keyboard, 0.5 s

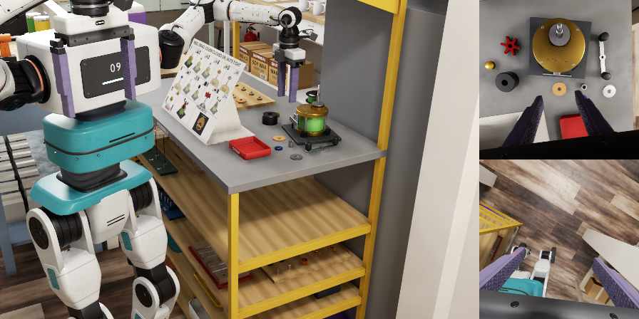R -263 337 977, 0 100 0, -67 0 -75, 128. L 162 572 1724, 0 100 0, 46 0 -89, 60. Base. Camera 727, 0 43 91, 100 -1 0

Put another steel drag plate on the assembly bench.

L> d73 r52 w25
